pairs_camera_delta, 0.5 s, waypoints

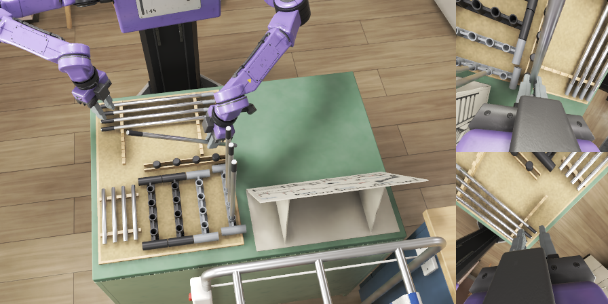R -351 -119 1404, 17 55 82, -50 76 -41, 30. L -47 -29 1421, -27 50 82, -28 -86 43, 11. Base. Camera 1357, 1 -47 -88

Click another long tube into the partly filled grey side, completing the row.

R: position x=+0 y=+0 z=+0 | L: position x=+32 y=+31 z=-57 rotation rx=-15.7 ry=-36.6 rz=+8.6 grip=-11 | base forward=+0 left=+0 turn_left=+0.0
